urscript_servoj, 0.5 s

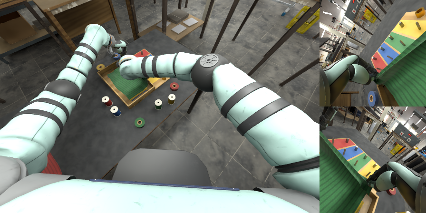R joints 96 -1 -96 52 85 -94 154, 568 108 83, 12 12 -98, 78 -63 2, 0, tips 12 38 103, 19 42 106, 2 44 104. L joints 61 31 -17 51 70 -71 -15, 706 253 102, 12 13 -98, -78 63 -1, 0, tips 11 -41 102, 19 -42 105, 2 -42 104. Torso joints 220. Base. Camera 143 6 582, 44 3 -90, 5 -100 -1
servoj([1.6773, -0.0224, -1.6752, 0.9093, 1.4800, -1.6329, 2.6894]) # right
rq_move(255) # right
set_thumb([0.012, 0.038, 0.103]) # right
set_index([0.019, 0.042, 0.106]) # right
set_middle([0.002, 0.044, 0.104]) # right
servoj([1.0625, 0.5330, -0.3033, 0.8865, 1.2260, -1.2371, -0.2618]) # left
rq_move(255) # left
set_thumb([0.011, -0.041, 0.102]) # left
set_index([0.019, -0.042, 0.105]) # left
set_middle([0.002, -0.042, 0.104]) # left
set_torso([0.220])
set_base([0.000, 0.000, 0.0000])

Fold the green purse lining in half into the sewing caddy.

servoj([1.6413, -0.0355, -1.6426, 0.8885, 1.4423, -1.6365, 2.6785]) # right
set_thumb([0.017, 0.066, 0.085]) # right
set_index([0.015, 0.017, 0.091]) # right
set_middle([0.004, 0.035, 0.099]) # right
servoj([1.0580, 0.5267, -0.3074, 0.8648, 1.2203, -1.2239, -0.2796]) # left
set_thumb([0.017, -0.066, 0.086]) # left
set_index([0.014, -0.018, 0.091]) # left
set_middle([0.004, -0.035, 0.099]) # left
set_base([0.000, 0.000, 0.0001])
